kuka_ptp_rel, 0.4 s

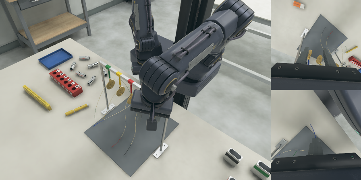R joints -59 38 -16 132 -24 18 15, 279 -1 936, 14 7 -99, -79 62 -7, 0. L joints 3 34 5 63 -13 89 -146, 543 250 1133, -9 -16 -98, 52 -85 9, 42. Torso joints 575. Base. Camera 845 476 1654, -51 -47 -72, -68 73 0

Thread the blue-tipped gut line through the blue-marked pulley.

R: PTP_REL {A1 -4.89, A2 -4.43, A3 2.42, A4 -2.51, A5 -12.75, A6 2.67, A7 -13.31}
L: PTP_REL {A1 1.85, A2 -4.94, A3 -0.27, A4 6.53, A5 0.19, A6 -1.37, A7 -0.81}
